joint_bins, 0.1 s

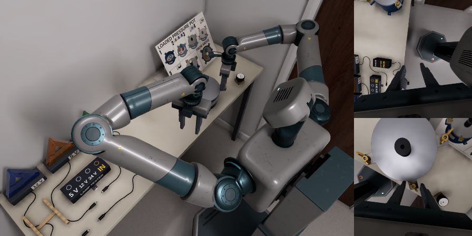R joints 105 53 -110 113 -85 79 24, 554 -298 106, 0 0 -100, 55 -83 0, 50. L joints 128 37 -87 136 -51 87 35, 338 136 328, 0 0 -100, -89 -46 0, 50. Torso joints 699. Base. Camera -99 546 1189, 47 -37 -80, -63 -78 -1

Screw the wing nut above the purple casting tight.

128 128 128 128 128 128 128 100 128 128 128 128 128 128 128 100 128 128 128 128
